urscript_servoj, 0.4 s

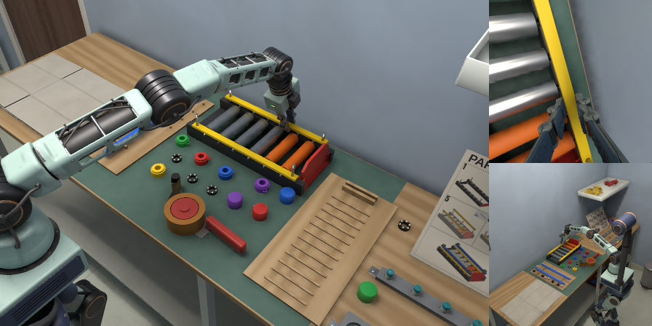R joints 19 73 21 34 -17 54 81, 814 -155 85, 37 0 -93, 93 1 37, 20. Torso joints 370. Base. Camera -100 -663 924, 57 42 -70, 61 -79 2
servoj([0.3261, 1.2656, 0.3604, 0.5958, -0.2986, 0.9415, 1.4184])
rq_move(218)
set_torso([0.370])
set_base([0.000, 0.000, 0.0000])

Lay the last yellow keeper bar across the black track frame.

servoj([0.3240, 1.2846, 0.3618, 0.5738, -0.2951, 0.9491, 1.4127])
rq_move(200)
